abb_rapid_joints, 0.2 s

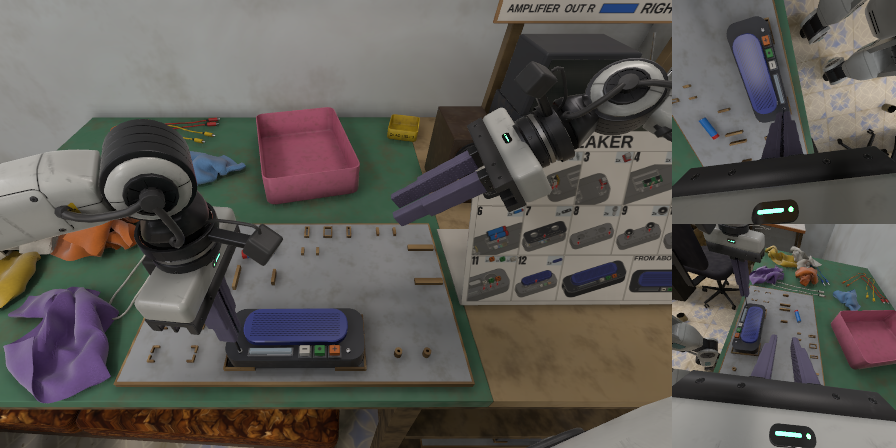R joints -34 97 30 116 -47 47 -57, 440 -232 213, 31 71 -63, 93 -37 4, 26. L joints 88 22 -88 107 -92 92 -30, 390 39 117, 0 0 -100, -91 42 0, 2. Torso joints 372. Base. Head -19 45. Camera 146 -27 524, 67 -23 -71, -33 -94 0
T_ROB_R: MoveAbsJ [-34.1,97.3,30.3,116.4,-46.9,46.5,-57.3], vmax, fine, tool0;
T_ROB_R: g_MoveTo 26.0;
T_ROB_L: MoveAbsJ [87.6,21.7,-87.6,107.0,-91.7,91.9,-29.9], vmax, fine, tool0;
T_ROB_L: g_MoveTo 2.2;
Set_torso [372.2];
Set_base [0.0,0.0,0.0];
Set_head [-19.4,45.1];

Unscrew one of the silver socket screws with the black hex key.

T_ROB_R: MoveAbsJ [-34.3,97.3,30.3,116.4,-46.8,46.3,-57.5], vmax, fine, tool0;
T_ROB_L: MoveAbsJ [87.7,21.8,-88.1,107.3,-91.8,91.5,-1.7], vmax, fine, tool0;
T_ROB_L: g_MoveTo 0.0;
Set_torso [373.4];
